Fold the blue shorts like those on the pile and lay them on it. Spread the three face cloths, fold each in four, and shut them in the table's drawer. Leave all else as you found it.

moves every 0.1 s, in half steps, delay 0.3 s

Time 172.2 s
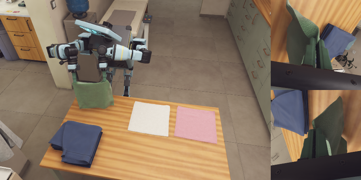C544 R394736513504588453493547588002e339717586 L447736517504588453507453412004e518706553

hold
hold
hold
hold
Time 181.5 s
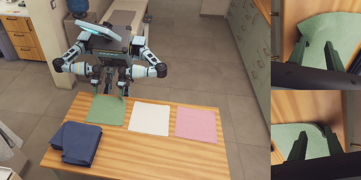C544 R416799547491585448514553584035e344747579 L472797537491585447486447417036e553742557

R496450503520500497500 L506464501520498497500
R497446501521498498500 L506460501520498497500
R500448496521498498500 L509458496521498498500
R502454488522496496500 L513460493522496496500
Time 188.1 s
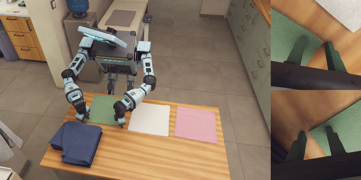C544 R408806480504600508544491589039e372749545 L475806472498600508524509403039e528746523

R501504503500500500492 L499502502500500500492
R503504504 L498502504
R502502505500500500495 L500502504500500500495
R503502506 L500502504
R503504504500500500496 L498502504500500500496
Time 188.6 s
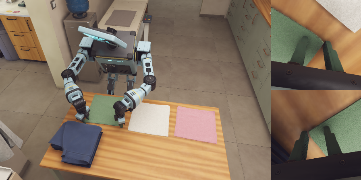C544 R408806480504600508544492589031e372749545 L475807472498600508524509403031e529746523

R503502504 L498502504
R503502504500500500496 L500502504501500498496
R503504504
R503504504500500500496 L498504504500500500496
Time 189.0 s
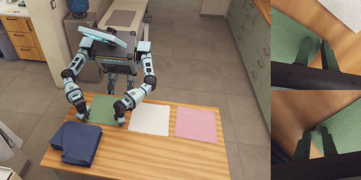C544 R408806481504600508544492589022e371749545 L475807473497600508524509403022e529746524

R502504505 L498504504
R501504503500500500493 L498502504500500500493
R502504505500500500493 L499502506500500500493
R502504505 L499504506e506494501
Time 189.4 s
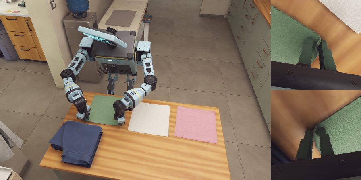C544 R409806482504600508544492589014e370749546 L475807474498600508524509403014e530746524

L500504504500500500495
R501504503
hold
hold
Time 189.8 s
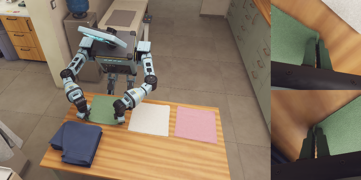C544 R409806483504600507544492589005e369749546 L474806475498600508524509403005e531745524

R500494504500498500500 L501494503499502497500
R500480509499496502500 L501480507498504499500
R502464514496494503500 L503464513496506498500
R502452517496492503500 L503452520495508497500
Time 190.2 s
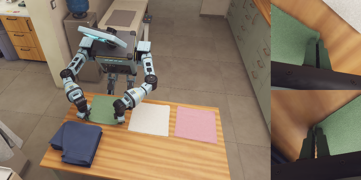C544 R409806483504600507544492589005e369749546 L474806475497600508524508403003e531745524

R501452523496492503500 L501452523495508497500
R503454524495492502500 L503454524496508498500
R501458528495492502500 L504458527496510500500
R504458531496490503500 L502458530494510499500
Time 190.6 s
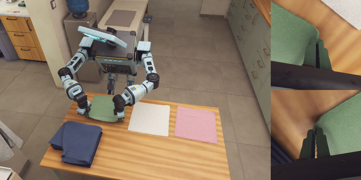C544 R410798487502600505540494592005e365746547 L475798479500600505519505402003e534741524

R505460534495490502500 L502460535496508500500
R503464538495492502500 L503462538496508500500
R504468540495492502500 L504468540496510500500
R506472541496492500500 L506474541496510500500
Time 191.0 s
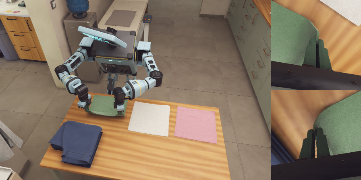C544 R411788493500600501533499594005e360742549 L475789485500600501512501401003e539736525

R507476544496490500500 L504476545496510500500
R505478547495490502500 L505478547494510499500
R504482549495490502500 L504482549494510499500
R506488550495490502500 L504488549495510502500
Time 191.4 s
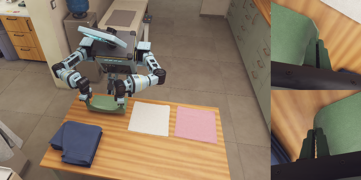C544 R412782502500600496527503596005e354739552 L476782494500600497505497400003e545733527

R507496548495492502500e479492514 L506496550496510500500e522490509
R507500551495492502500 L506502550494510499500
R506506550496490503500 L506506550494508499500
R506512550496490503500 L504510549494510499500
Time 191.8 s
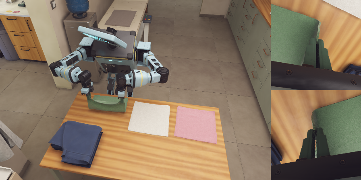C544 R413778513499600492520508598005e349738556 L477778505499600492498492400003e551731529

R507516548495490502500 L505516547496510500500
R506518546495490502500 L504518545496510500500
R505524543495492502500 L504524545494510499500
R506530541495492502500 L503530542494510499500
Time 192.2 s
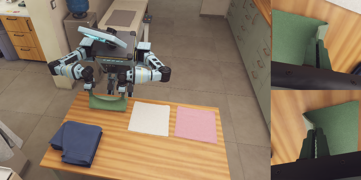C544 R414780524498599487513513598005e345738558 L478780516499599487491487401003e555730531

R505536539496490503500 L502534539494510499500
R504540536496490503500 L504538536495510497500
R504540531495492502500 L504542531495510497500e498510499
R505542530495492502500 L501542528494508499500e496514498
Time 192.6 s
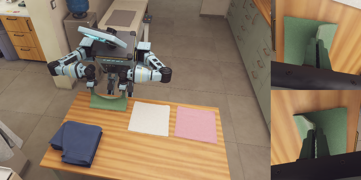C544 R416784533498599483507517598005e342740560 L479785525498599484485484403003e557733531

R504544527495490502500 L501544525494508499500
R501546523495490504500 L502546521494510499500
R502538514496494503500 L502538514494508499500
R502528510497496501500 L502528510496506498500
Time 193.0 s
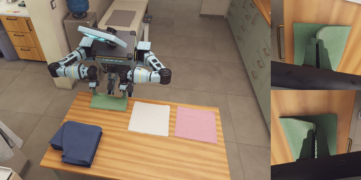C544 R417795541498598479498521598005e341745562 L479795533498598479477479405003e556736531

R502514505 L502514505
hold
R500500500
hold
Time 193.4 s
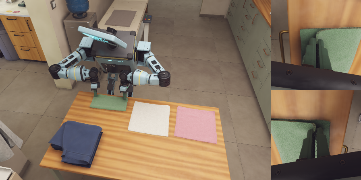C544 R417802544498597476494523597005e341750562 L480802536497597476472476407003e556741531

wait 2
L500500500500500500510
R500500500500498500510 L500500500500500500513
R499500502
R501498503502500501515 L501500503502500501510
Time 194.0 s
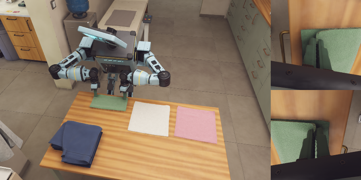C544 R417802544498597476494524597005e341750562 L480802536497597476472476407003e556742531

R500496504 L500498504
R502494505503500499508 L501494507503500499508
R500488509507500499500 L500486509507500499500
R501478512512500499505e502482496 L501478512512500499505
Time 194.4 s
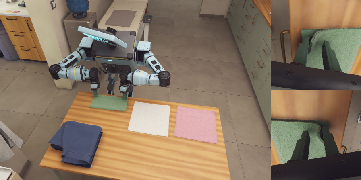C544 R417802544497597477493523597025e341750562 L480802537497597477472477407026e556742531

R502460514514500498500e500470496 L502462514516500499500
R503448515517502498500e500466496 L502446514517500498500
R500448509515508497500 L502446510514494498500
R498456499513514497500 L501454498512486499500
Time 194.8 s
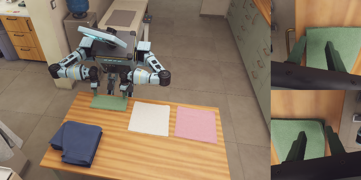C544 R417798547498599483493517598039e341748562 L480798539498599483472483405039e556740531

R497460485510518498500 L501462485510482498500
R496462473507520499500 L500464473509482500500
R494466463507522499500 L501466462508482502500e506480505
R493470458505522498500 L503468454506480501500
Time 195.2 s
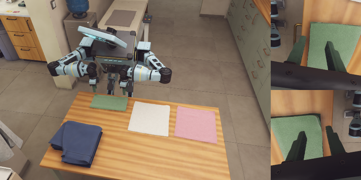C544 R417787547499600494501506600039e341742561 L481787540500600493479493403039e557734531

R492478460505516498500 L501476458504484500500
R492486467503512499500 L501486467503490499500
R496492482 L500492482
R500496496500502500500 L500498496500498500500
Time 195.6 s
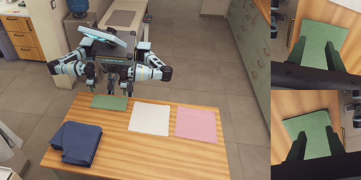C544 R416780539500600499517501599039e342738560 L481780531500600499493499400039e558730532

L500500500
hold
hold
hold
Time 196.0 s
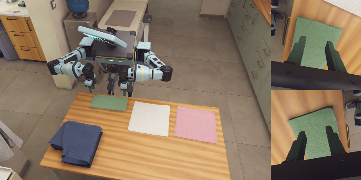C544 R415778536500600500521500598039e343737560 L481778528500600500496500400039e557730532

hold
B500503500
B500507500
B500511499
B501515499
B501518500
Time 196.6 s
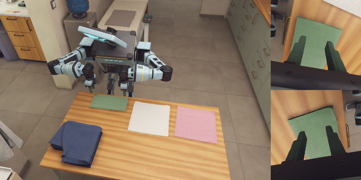C544 R416779536500600500521500598039e343737560 L481778528500600500496500400039e558730532

B501521500
B502524499
B502526499
B502528499
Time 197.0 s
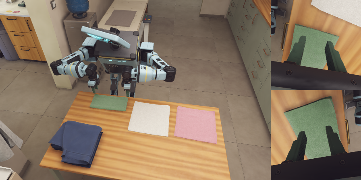C544 R422779535500600500521500598039e349737559 L488779526500600500496500400039e564730531

B502531499
R500500500 B502533498
B502535498
B502537499
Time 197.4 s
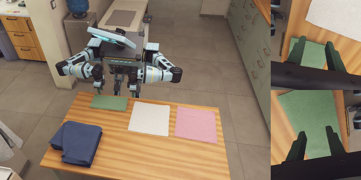C544 R434779532500600500522500598039e360737557 L500778523500600500496500400039e575730528

B502537499
B502538499
B503538499
B503538498
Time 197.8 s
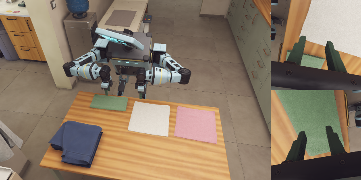C544 R449779529500600500522500598039e375737554 L515778520500600500495500400039e589730524

B502537498
B502537499
B502536499
B502534499
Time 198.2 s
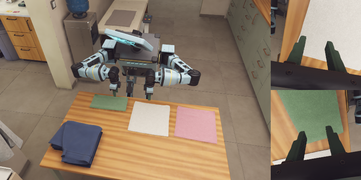C544 R465779525500600500522500597039e391737551 L531779516500600500495500400039e605730520

B502532499
B502531499
B502528499
B502525499
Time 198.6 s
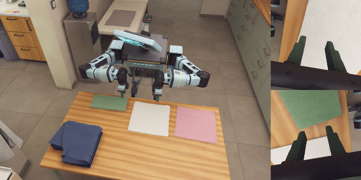C544 R480779522500600500523500597039e407737548 L546779513500600500495500400039e620730516

B501523499
B501520499
B501516499
B501513499
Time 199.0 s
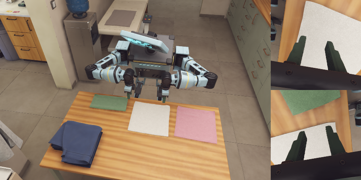C544 R492779520500600500523500597039e419737545 L557779510500600500494500400039e632730513

B501509500
B500506500
hold
hold
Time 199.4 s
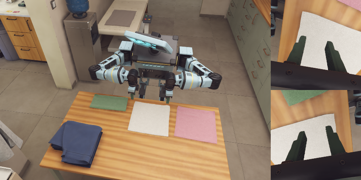C544 R498779518500600500523500597039e426737544 L564779509500600500494500400039e639730511

hold
hold
hold
hold
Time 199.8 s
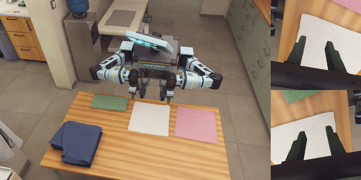C544 R499779518500600500523500597039e427737544 L565778509500600500494500400039e641730511

R498502486500502500500 L498502486500498500500
R497506471500504500500 L498506470500496500500
R496510455500506500500 L495508453500494500500
R496510442500508500500 L495510441500494500500
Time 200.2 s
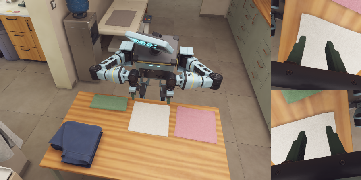C544 R499779518500600500523500597039e427737544 L564778508500600500494500400039e641730511

R495510436500510500500 L495512436500494500500
R496512437500510500500 L495512435500492500500
R496512437500510500500 L494510434500492500500
R496510437498510499500 L495510436500492500500
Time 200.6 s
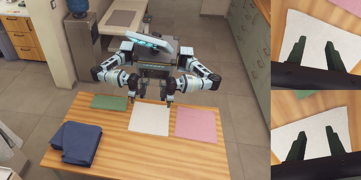C544 R498781507500600500529500596039e430738542 L563780497500600500498500400039e639731510

R495510436498508499500 L495512436500492500500
R495512436500508500500 L495512436497492501500e473498491
R496512437500510500500 L493510436497494501500
R496510437498510499500 L494508434499494502500
